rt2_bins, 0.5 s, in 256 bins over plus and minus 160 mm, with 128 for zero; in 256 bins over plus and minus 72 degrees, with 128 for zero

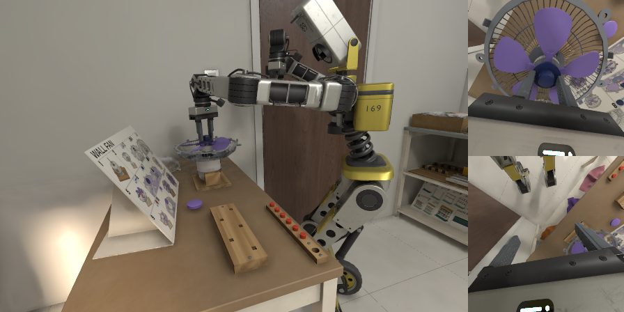R 275 48 343, 0 0 -100, 0 100 0, 110. L 529 225 197, 1 -1 -100, 34 94 0, 43. Base. Camera 54 1016 371, 39 -88 -28, -92 -39 -6

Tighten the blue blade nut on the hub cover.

0 128 128 128 128 128 128 0 128 128 128 128 128 231 156 128 128 128
